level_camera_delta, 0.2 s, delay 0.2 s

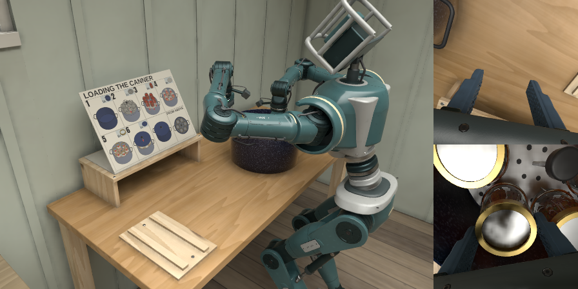R 254 618 1301, 0 100 0, 33 0 94, 72. L 23 507 1147, 0 100 0, -44 0 -90, 58. Base. Camera 765, 0 45 89, 100 -1 0

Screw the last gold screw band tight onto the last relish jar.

R500505500500500500490 L500500500 B500500500
